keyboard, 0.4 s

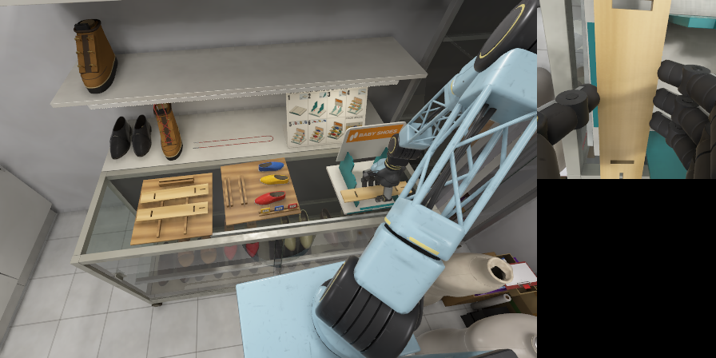R 455 878 593, 0 100 3, -17 -3 99, 52, tips 0 -39 175, 30 37 178, 0 37 178, -30 36 178. Base. Head -12 53. Camera 1871, 0 80 60, 100 0 0

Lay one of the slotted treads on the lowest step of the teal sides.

> d7 f11 w3 x15
